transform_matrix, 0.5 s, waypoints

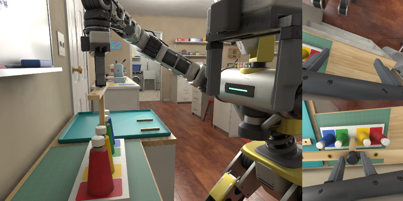R 507 -89 266, 0 0 -100, -4 100 0, 38. L 340 253 269, 0 0 -100, 0 100 0, 110. Base. Camera 535 459 304, -30 -94 -18, -95 31 0
right matrix: -0.999 -0.037 0.001 0.507 -0.037 0.999 0.003 -0.089 -0.001 0.003 -1.000 0.266; gripper: 0.038
left matrix: -1.000 0.000 0.000 0.340 0.000 1.000 0.001 0.253 0.000 0.001 -1.000 0.269; gripper: 0.110
base: 0.000 0.000 0.000

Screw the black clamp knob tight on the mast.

right matrix: -0.996 -0.086 0.001 0.506 -0.086 0.996 0.002 -0.089 -0.001 0.002 -1.000 0.266; gripper: 0.000
left matrix: -1.000 0.000 0.000 0.340 0.000 1.000 0.000 0.253 0.000 0.000 -1.000 0.269
